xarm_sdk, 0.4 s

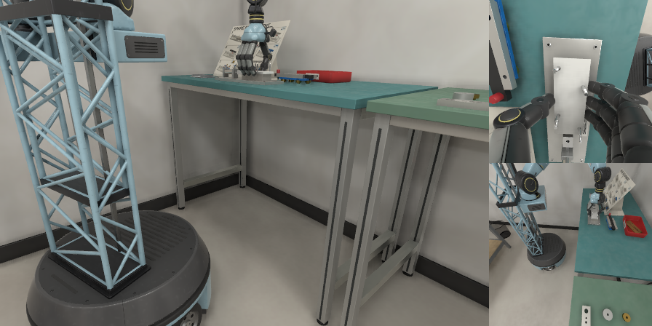R 590 -203 903, 0 -1 -100, -95 32 0, 53, tips 0 -39 176, 30 36 178, 0 37 178, -30 37 178. Base. Camera -510 -825 951, 80 49 -35, 53 -85 1
arm.set_servo_cartesian([589.6, -202.9, 903.4, -179.9, -0.5, -108.9])
arm.set_gripper_position(293)
arm.move_thumb(0.0, -39.3, 175.8)
arm.move_index(30.3, 36.3, 178.0)
arm.move_middle(0.0, 36.5, 177.8)
arm.move_ring(-30.3, 36.7, 178.0)
base.move(0.0, 0.0, 0.0)

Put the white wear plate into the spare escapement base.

arm.set_servo_cartesian([589.4, -202.7, 902.4, -179.9, -0.5, -108.8])
arm.set_gripper_position(320)
arm.move_thumb(0.0, -42.6, 175.7)
arm.move_index(30.3, 39.5, 178.1)
arm.move_middle(0.0, 39.7, 178.0)
arm.move_ring(-30.3, 39.9, 178.2)
base.move(-0.1, 0.0, 0.0)
